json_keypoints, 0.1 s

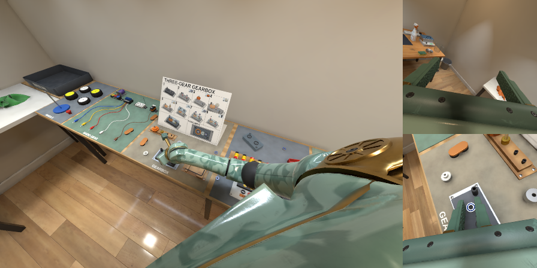R 549 -73 36, 67 23 -70, 32 -95 -1, 19. L 222 635 610, 32 95 -7, 91 -28 29, 110. Base. Head -31 48. Camera 105 -40 640, 57 -34 -75, -52 -85 0
{"right": {"points": [468.3, -101.4, 120.0, 542.7, -55.1, 35.8, 555.1, -91.9, 35.5]}, "left": {"points": [183.6, 521.4, 618.0, 280.9, 616.5, 628.3, 162.1, 653.4, 590.7]}, "base": [0.0, 0.0, 0.000], "head": [-0.546, 0.846]}

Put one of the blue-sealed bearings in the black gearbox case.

{"right": {"points": [468.4, -102.1, 119.0, 539.6, -47.5, 34.5, 557.5, -100.8, 33.9]}, "left": {"points": [183.9, 521.3, 618.1, 281.2, 616.4, 628.4, 162.3, 653.3, 590.8]}, "head": [-0.544, 0.846]}
